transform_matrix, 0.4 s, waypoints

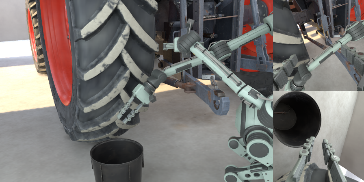R 758 228 412, 55 47 -69, 58 37 72, 24. L 517 131 712, 30 -93 -21, -95 -30 -1, 116. Camera 279 1309 885, 34 -90 -29, -94 -34 -4
right matrix: -0.599 0.581 0.551 0.758 0.797 0.373 0.475 0.228 0.070 0.724 -0.687 0.412; gripper: 0.024
left matrix: 0.053 -0.953 0.298 0.517 -0.199 -0.302 -0.932 0.131 0.979 -0.010 -0.206 0.712; gripper: 0.116

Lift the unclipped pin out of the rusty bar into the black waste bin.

right matrix: -0.505 0.626 0.594 0.775 0.842 0.208 0.498 0.246 0.188 0.752 -0.632 0.461
left matrix: 0.053 -0.953 0.298 0.517 -0.199 -0.303 -0.932 0.131 0.978 -0.010 -0.206 0.712
